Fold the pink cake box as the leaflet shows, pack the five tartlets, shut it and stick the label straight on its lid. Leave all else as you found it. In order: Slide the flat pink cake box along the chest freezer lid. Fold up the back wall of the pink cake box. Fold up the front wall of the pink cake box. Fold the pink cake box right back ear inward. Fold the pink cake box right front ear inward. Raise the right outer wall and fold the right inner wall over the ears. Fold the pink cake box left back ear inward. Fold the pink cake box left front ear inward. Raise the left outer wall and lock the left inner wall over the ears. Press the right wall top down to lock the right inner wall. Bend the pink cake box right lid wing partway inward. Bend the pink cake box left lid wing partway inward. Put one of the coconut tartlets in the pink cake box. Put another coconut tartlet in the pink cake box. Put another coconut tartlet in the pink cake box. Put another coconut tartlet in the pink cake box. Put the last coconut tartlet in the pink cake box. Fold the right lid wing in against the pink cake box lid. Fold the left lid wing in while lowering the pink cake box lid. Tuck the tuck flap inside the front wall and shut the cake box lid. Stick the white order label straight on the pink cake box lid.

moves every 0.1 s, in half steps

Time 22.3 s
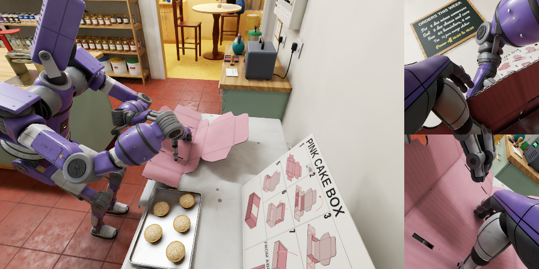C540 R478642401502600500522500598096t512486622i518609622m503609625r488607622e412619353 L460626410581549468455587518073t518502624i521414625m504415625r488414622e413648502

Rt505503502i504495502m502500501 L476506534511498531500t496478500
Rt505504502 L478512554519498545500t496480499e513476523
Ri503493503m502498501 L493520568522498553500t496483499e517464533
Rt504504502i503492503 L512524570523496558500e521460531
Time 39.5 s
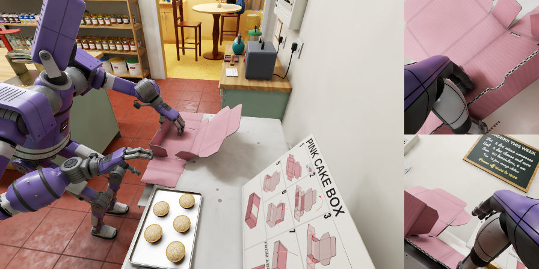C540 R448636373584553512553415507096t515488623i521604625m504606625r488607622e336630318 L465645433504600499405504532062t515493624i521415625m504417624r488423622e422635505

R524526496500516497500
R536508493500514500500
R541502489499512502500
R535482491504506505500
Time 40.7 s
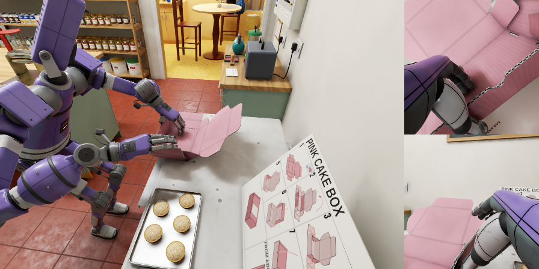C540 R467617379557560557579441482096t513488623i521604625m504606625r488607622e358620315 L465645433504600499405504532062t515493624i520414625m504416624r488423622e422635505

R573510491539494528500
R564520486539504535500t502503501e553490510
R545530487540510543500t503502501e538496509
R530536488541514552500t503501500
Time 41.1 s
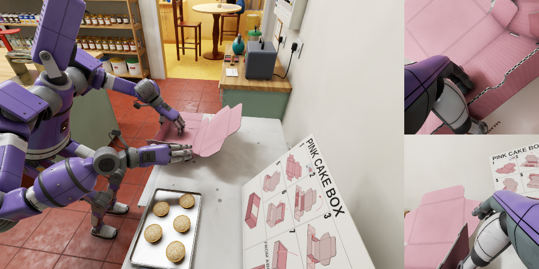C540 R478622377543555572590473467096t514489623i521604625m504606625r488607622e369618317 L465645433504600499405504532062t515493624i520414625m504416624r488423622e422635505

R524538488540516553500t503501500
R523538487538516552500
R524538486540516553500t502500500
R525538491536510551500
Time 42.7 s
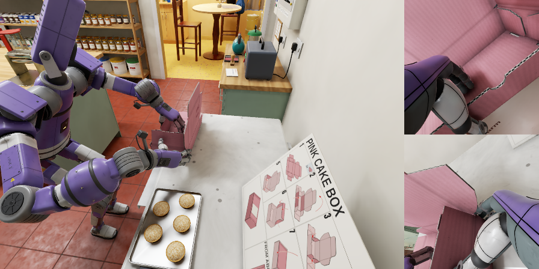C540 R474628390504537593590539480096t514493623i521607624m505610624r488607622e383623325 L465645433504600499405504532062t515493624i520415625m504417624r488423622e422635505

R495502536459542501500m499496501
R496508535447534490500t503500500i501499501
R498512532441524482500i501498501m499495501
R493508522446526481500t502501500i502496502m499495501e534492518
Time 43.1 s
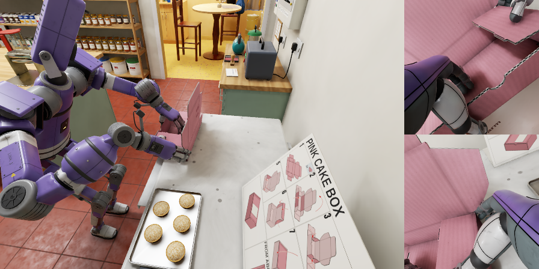C540 R474631393525563574584524452096t517491623i520609623m504607625r488607622e386618324 L465645433504600499405504532061t515493624i520415625m504417624r488423622e422635505

R482502514460538479500i502495502e527500518
R473496499476550476500t498501500i503495502m500499500
R468496493482558474500i502495502m500502500
R475498490489548479500t496501500i500499500
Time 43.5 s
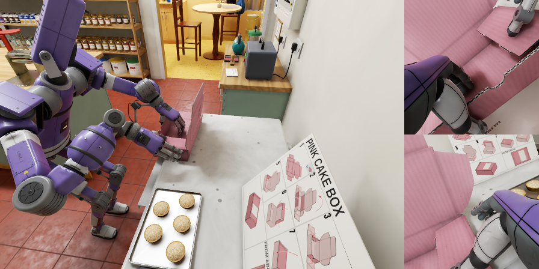C540 R470631393557570542561498421096t519492623i523604625m504605626r488607622e391620329 L465645433504600499405504532061t515492624i520415625m504417624r488423622e422635505

R488500496495526486500t495501501i499501500
R497502498t494501500i498502499
hold
Rt494502500
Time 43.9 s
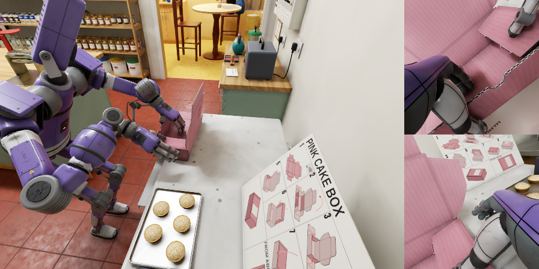C540 R469630392562568538556495417096t518491623i521605624m504606626r488607622e393622331 L465645433504600499405504532060t515492624i520415625m504417624r488423622e422635505

Ri500501500
Rt494501500
Rt494501500
Rt493501500
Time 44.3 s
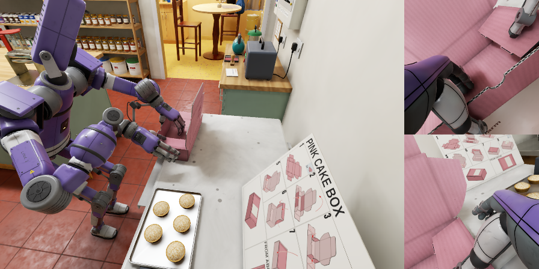C540 R469631392562568538555495417096t517491623i521606624m504606626r488607622e393622331 L465645433504600499405504532060t515492624i520415625m504417624r488423622e422635505

hold
hold
R495506506497504508500t498512502i500495501m500495499r500495500
R489508514495508516500t499516501i500489501m500489499r500489500
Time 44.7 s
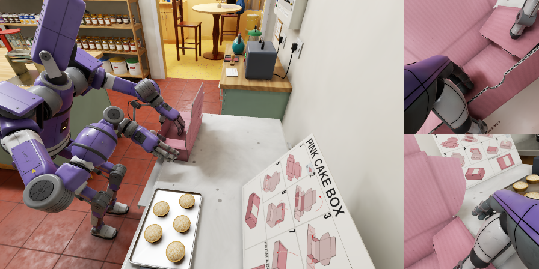C540 R468631393560571535554496416091t516496624i521602625m504603625r488603622e394622332 L465645433504600499405504532060t515492624i520415625m504417624r488423622e422635505

R489510514497510520500i500488501m500489500r500489500
R493510509497510520500t499504500i500488500m500487500r500489500e530490526
R497510508496510522500t498504500i500495500m500489500r500490500e530486523
R498510506494510521500t498503500i500496500m500495500r500496500
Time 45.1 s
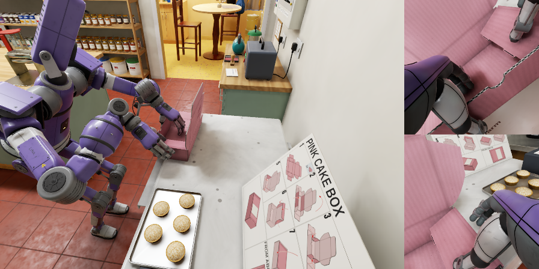C540 R466633395552579531549502413070t518504625i521590625m504589625r488591622e401621338 L465645433504600499405504532060t515492624i520415625m504417624r488423622e422635505

R499510504494510521500r500496500e527482524
R500510503496510522500t498513500i500492500m500498500e525472517
R502510501496510522500t499522498i500487500m500494500e523470516
R503510500494510521500t499525497i500487499m500492499e521460512
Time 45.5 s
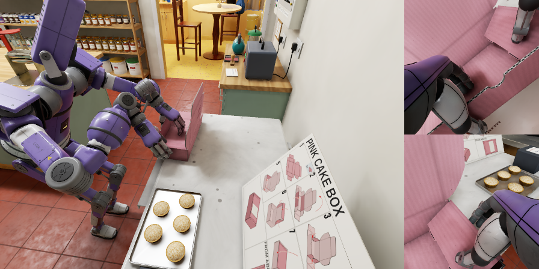C540 R465635396540589524541507409050t518517624i521579626m504584625r488587622e406616342 L465645433504600499405504532060t515492624i520415625m504417624r488423622e422635505

R502510497494510521500t497494500i500504500m500501500e519450507 Li501499501m500497501r500491500
R502508497497510520500t496485500i500509500e518450509
Rt495481500e511470506
R503504500t496488499i500503500 Lt500501500
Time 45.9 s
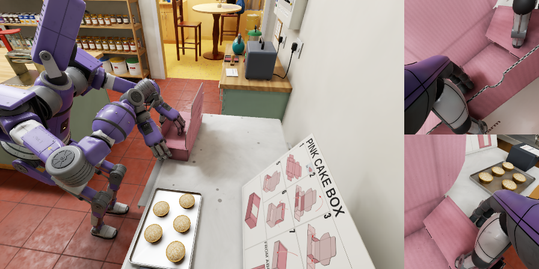C540 R465636395531593520534509407066t515505624i521586625m504586625r488587622e409607344 L465645433504600498405504532061t515491624i520414625m504416625r488414622e422635505

Rt497493499 Lm500497501
hold
Rt498500500i500499500 Lm501496501
R503504500499500502500t499502500i500498500m500497500r500498500 Li501499500
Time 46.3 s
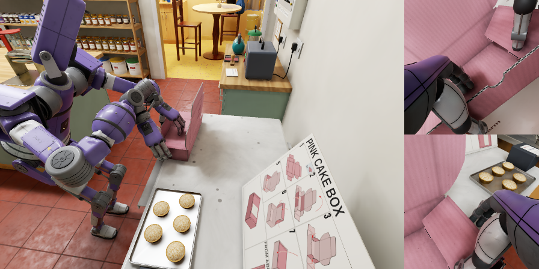C540 R465636395531593520535509407070t515501624i521586626m504586625r488587622e409607344 L465645433504600498405504532062t515492624i520414625m504416625r488414622e422635505

R502508501500506510500t500507501i500496500m500495500r500496500e508482509 Lm501495501
R498512503501514518500t500507501i500495500r500495500e513468513
R499512502503516522500t500501501i500495500m500495500r500495500e515466517 Li502500500
R501514498503516522500t500499500i500495500m500495500r500495500e514472518 Lm500497502
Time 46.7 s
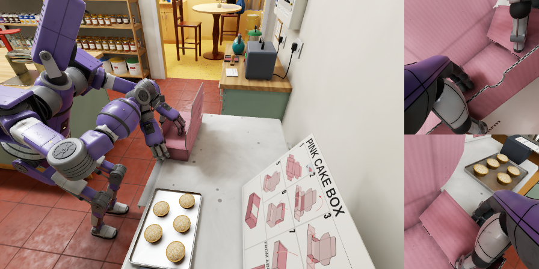C540 R464638395521596519525514404060t515505625i521581626m504580625r488581622e411602346 L465645433504600499405504532064t515492624i521414625m505412624r488414622e422635505

R502512497501512518500i500495500m500495500r500495500e509478512 Lm500498502
R502510497499508514500i500495500m500495500r500495500e507484510 Lm499499502
R504512495497504513500i500495500m500495500r500495500e509490515 Li501499501
R505512496496504512500i500494500m500495500r500494500e509490515
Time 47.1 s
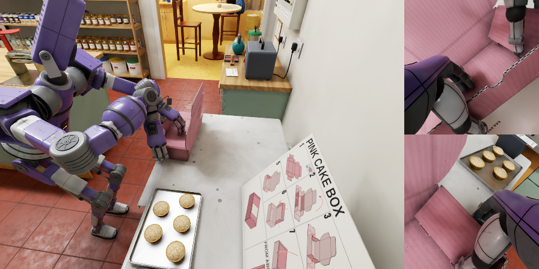C540 R463640395511598518517516403056t515503624i521574626m504574625r488575622e413598349 L465645433504600499405504532064t515492624i522414625m504413625r488414622e422635505

R505510496495504509500i500495500m500495500r500494500e505490509 Lm500499502
R505508496497504508500i500494500m500495500r500494500e505490509
R507508498497504508500i500494500m500495500r500494500e504492508 Lm500500502
R508508496495504506500i500494500m500495500r500494500e507492513 Li500499500
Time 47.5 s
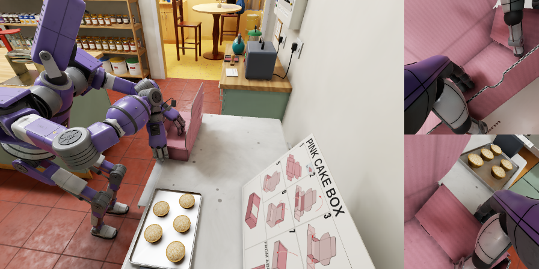C540 R464641394506599516514515402050t514502624i521567626m504567625r488567622e415596351 L465645433504600499405504532064t515492624i521414626m504413625r488414622e422635505

R506508495496506505500i500494500m500495500r500494500e504490508
R505506496499506502500i500494500m500495500r500494500e502490504 Li500499500
R507504498499506502500i500494500m500495500r500494500e504488508 Lm500500502
R508506496500506503500i500499499m500495500r500494500e502488504 Lm500501502
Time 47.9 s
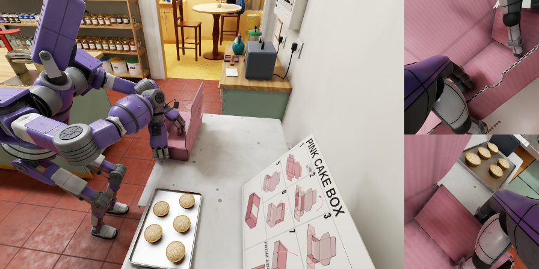C540 R464642393505599514510514401046t514501624i521562626m504562625r488560622e415594352 L465645433504600499405504532064t515492624i521414626m504413625r488414622e422635505

R509504495m500495500r500494499e502486504
R509504495500502500500m500495500r500494499e502488504
Rm500495500r500494500
Ri500501500m500495500
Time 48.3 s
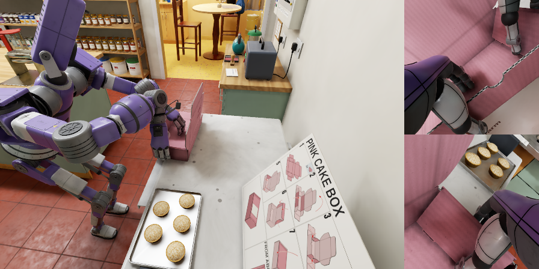C540 R465642393504599514508514401042t514502624i521562625m504556625r488553621e415591353 L465645433504600499405504532063t515492624i521415626m504413625r488414622e422635505

Rt501505500m500500499r500501500
Rt502518500i500495499m500497498 Lm500501502
Rt502530497i500488496m501494496
Rt503537495i500484494m501490495 Li500498500
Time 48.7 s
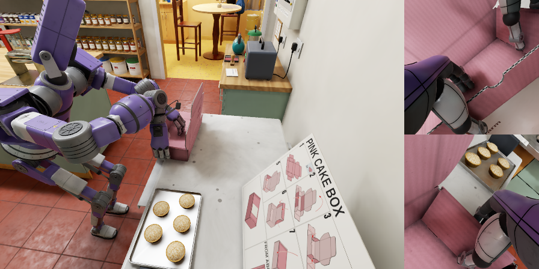C540 R465642393504599514508514401023t515518624i521558624m504554624r488554621e415591353 L465645433504600499405504532063t515492624i521415626m504413625r488414622e422635505

Rt501526496i499485494m501489495 Lm500502502
Rt501519496i499482495m501484495r500496500
R503498500508500499500t500513497i499485496m501486496r500493500e495488491
R501496498517500498500t500517496i499483495m501486495e486480476
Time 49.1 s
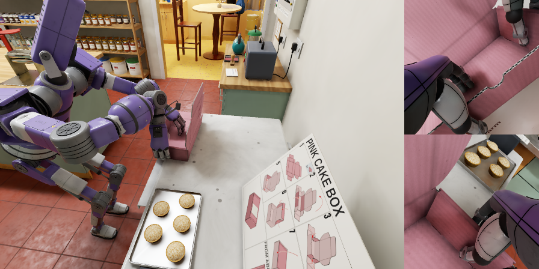C540 R465642392505598517507517402016t516521624i521554625m507550626r488549622e415591352 L465645433504600499405504532064t515492624i521413626m503414625r488414622e422635505

R503494500521498496500t501521494i498483492m501486493
R503492502521498496500t500524493i499484492m497485491e484484475
R502494507508498499500e492476491
R503496510492500501500e507470518 Lm502501502
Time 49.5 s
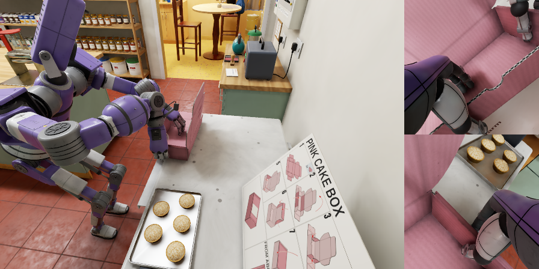C540 R465642392506596526508525404007t514526623i517550623m504548625r488547622e412587347 L465644433504600499405504532064t515493624i521413626m503414625r488414622e422634505

R504500511482500504500m501488493e516472535
R504500511482500504500t502517495e514476534
R504500508489500501500e510484526 Lt500499501i499500500
hold
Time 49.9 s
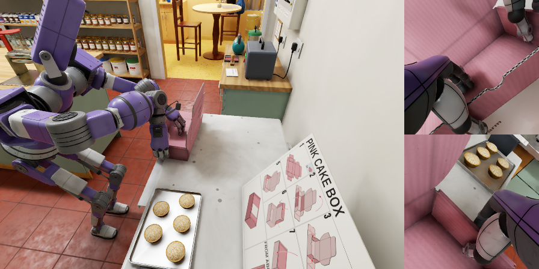C540 R465642392504599514507514401006t513528622i517551623m504547625r488547621e415583353 L465645433504600499405504532064t515493624i521413626m503414625r488414622e422635505

Li500501499m502500502
hold
Rt502514496m501490494
R502502507t501506499i501495498m501496498 Lt501498500i500500501
R502506507t500499500i500501500m499500500e501492506 Lm503501503e498506496
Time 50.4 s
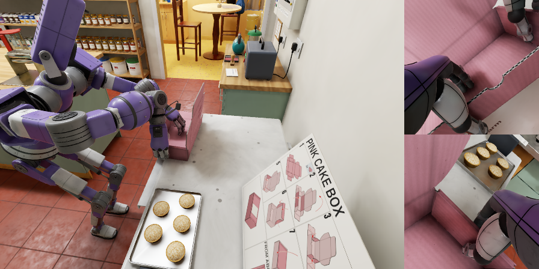C540 R465642392505599514507514401007t513528623i518550623m506548625r488547621e415583353 L465645433504600499405504532064t515493625i521414625m503414625r488414622e422634505

R504508505m498500500r500501500e503488510
R504510505t500498500i499501500m500501500r500503500e503488510
R502506504t500497500i499501500m500502499r500504500 Lm502501502
R502494504t500495500i499504500m500505500r500506500
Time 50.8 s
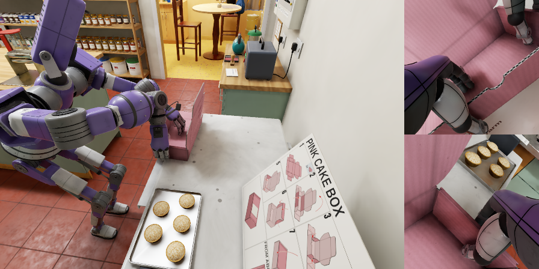C540 R466643392505599514507514401012t513526623i516554624m504551626r488549621e415580354 L465644434505600499405505531063t516492625i521414626m504414626r488414622e422635505

R502468504t501491501i500514500m500514499r500516501
R505438504499498502500t501487501i502520500m500525499r500525500e491450511 Lt499499500
R502426504497490500500t501484501i502521501m500524501r500527500e485438509 Lt499499500
R499428504498480499500t501484501i503520501m500519500e481448498 Lt499499499
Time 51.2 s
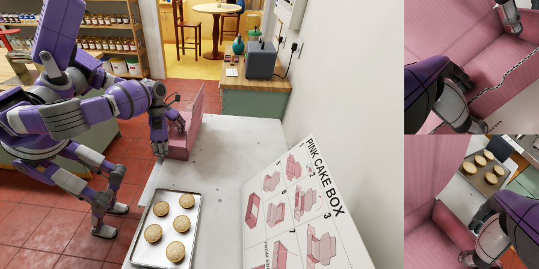C540 R466632393504599514510513401046t514512624i518574624m503574625r488574622e413572356 L465644434505600499405505532063t516492625i521414626m504414626r488414622e422635505

R495452504497462500500t501491501i503512501m500512500r500513500e479468484 Lt499499499
R491478505494446498500t501498501
R488492506492436497500t500503500 Lt499500500
R488494506494436498500t500504500
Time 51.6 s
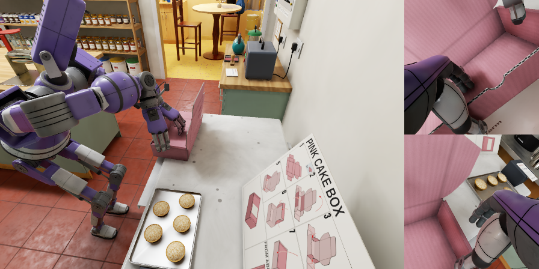C540 R464625394502599511539510408066t515504625i521585625m503585625r488586622e408568351 L465644434504600499405504531062t515491624i521414626m504414625r488414622e422635505

R488494506494434498500 Li500500499m501500501
R488494506494436498500
R488494506494434498500
R488494506494434498500
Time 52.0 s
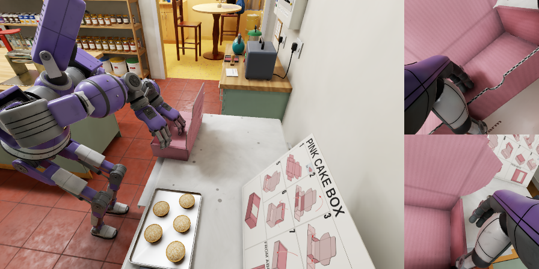C540 R460623396499600506581504441063t515507625i521585625m503586625r488587622e403568342 L465645433504600499405504532063t515492624i521414625m504414625r488414622e422635505

R487494507494436498500 Lm501500502
R487496507492438497500
R491512505494450498500 Lt500500501i500501501
R493534502497466500500e487518480 Lm501500503
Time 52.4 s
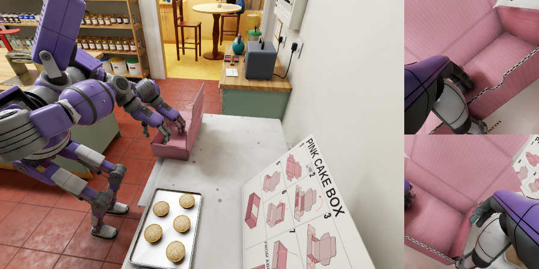C540 R457623397500600500598500481063t515507625i521585625m503586625r488587622e397571334 L465645433504600499405504532063t515492624i521414625m504414625r488414622e422635505

R497540500500484500500e496518489
R501534498500494500500e501514496 Li501501500
R503530500e502510497
R501532498m501501501 Lm502501502
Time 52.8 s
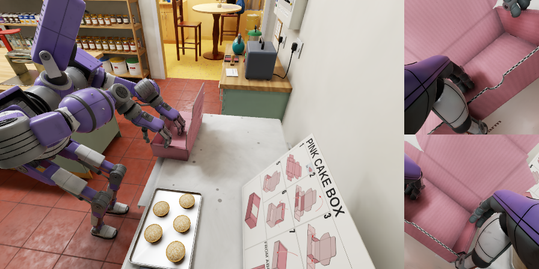C540 R457628397502600500599498489063t515507625i521585625m503584623r488587622e397574333 L465644433504600499405504532064t515493625i521415625m504413625r488414622e422635505

R500534500m501502503
Li499499500
Rm501504505
Lt501499499
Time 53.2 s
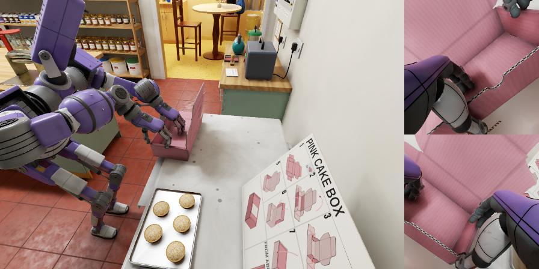C540 R457629397504600499599496489062t515507625i521585625m503583622r488587622e397574333 L465644434504600499405504532064t515493625i521414625m504413625r488414622e422635505

R498528499m501505506 L498524499
R498516499 L496500502m502502502
R498500499m501506506 L495464506
R500486497m501507504 L494422511t500501500e530444500
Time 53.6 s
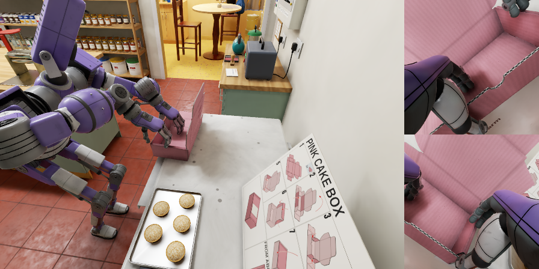C540 R457628397503600499599497489062t515507625i521585625m504583626r488587622e397574333 L464642434501600500405501532062t515492624i521414625m506414627r488414622e423633504

R501474498 L497394518499502504500m499500499e538402519
R509476505502486504500 L514408544494506511500m498499498e520396559
R519488512500468503500m500498498 L538440575488510519500e492432579
R529500518500454503500m499496497 L557472597480514525500e473474575
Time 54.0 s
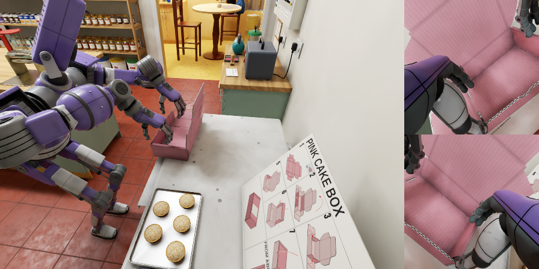C540 R459624398500600500600500499065t515507625i521585625m505589628r488587622e396573332 L467624443494600496407496536063t515492624i521414625m504414626r488414622e427615514

R537504521500444500500 L568486605478516528500
R538506522500440500500 L573498605477516530500
R537506521500438500500 L575506599478516528500
R537514521501440498500 L583530566483510525500
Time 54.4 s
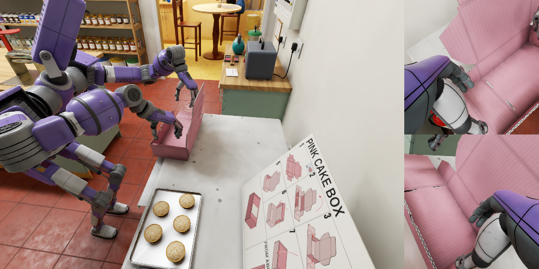C540 R466625403499600499591501541063t515507625i521585625m504586625r488587622e398577333 L481622464472594482414484549063t515492624i521414625m504414625r488414622e424613522

R535528520501444498500e523526516 L591556530488504521500
R524554511500460500500 L588568504494500518500
R509576505 L572562495499498514500
R500580500500496500500 L545542494
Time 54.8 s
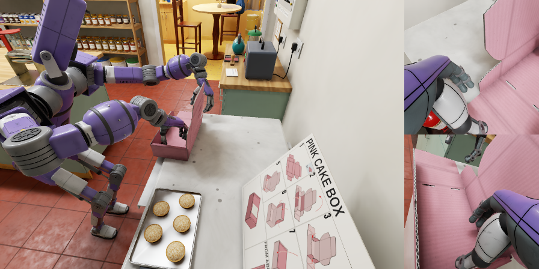C540 R472635405500600500576501564063t515507625i521585625m504586625r488587622e403584335 L498633467458588476418475552063t515492624i521414625m504414625r488414622e431609509

R498570499 L518518496502498501500
R498552499
R499538502 L500502500
R498530499
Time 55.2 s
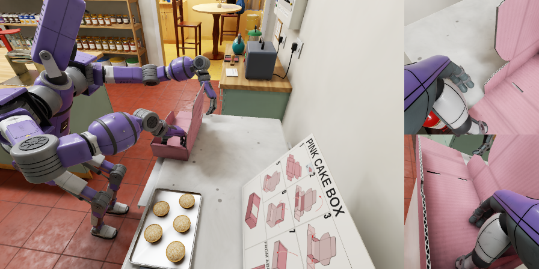C540 R472644406501600500576499565063t515507624i521584625m504585625r488587622e403589335 L499635467458588476418475551063t515492624i521414625m504414625r488414622e432608506

Ri501502500
Rt500502500i501503500m500502501
hold
Ri501504500 L504502498
Rt501503500m501503501 L497502478
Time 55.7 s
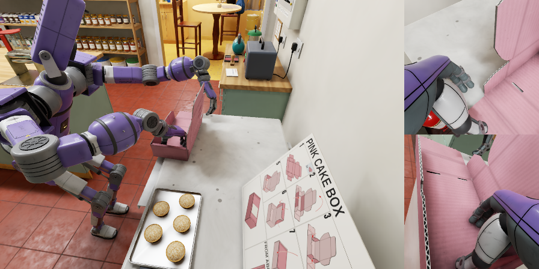C540 R472644406501600500576499565063t515506624i521584625m504585625r488587622e403589335 L499635467458588476418475551063t515492624i521414625m504414625r488414622e432608506

L489502451
Rt501504500i501505500 L475502448498498499500
Rt500504501i500505501 L458502463498494496500
Rt500504501m500503502 L443504479495488491500
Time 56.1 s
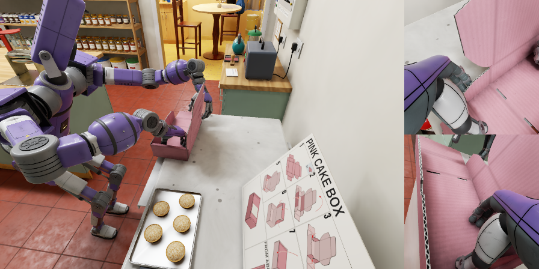C540 R472644405501600500576499565064t515506624i521585625m504585625r488587622e403589335 L492635457461589474415477548063t515492624i521413625m504414625r488414622e430614508

L434504484493482487500
Rm500504501 L437504474491480483500i501501500e454546563
Ri500505500e502502501 L443506456492482481500i501502500
Rt500505501m500504501 L458508447498480473500
